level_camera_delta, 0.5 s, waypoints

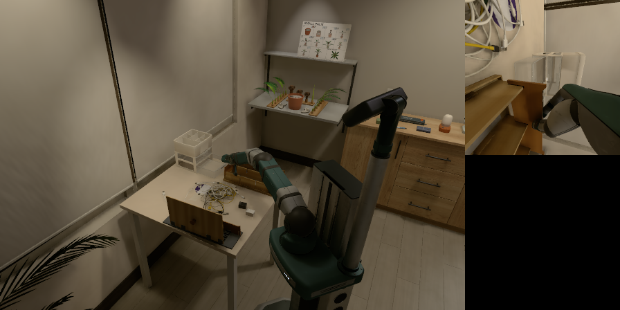R -10 1057 1708, 30 66 69, -89 -7 45, 0, tips 16 39 124, 17 53 126, 6 45 63. Base. Camera 1151, 0 51 86, 100 0 0

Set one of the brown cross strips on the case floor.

R499509499500500500500t502512496i502488495m500500500 B500500500
